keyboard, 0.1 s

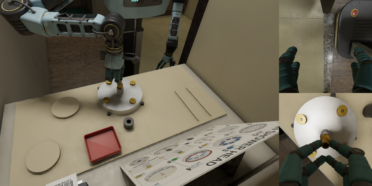R -63 442 485, 0 100 0, -15 0 -99, 11, tips 19 -13 131, 19 14 131, -19 6 129, -19 -6 129. L 274 780 1021, 0 100 0, -91 0 -41, 112, tips 19 66 131, 19 -66 131, -19 -66 131, -19 66 131. Base. Camera 1358, 6 73 68, 100 -8 0

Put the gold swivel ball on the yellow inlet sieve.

R> f2 x11
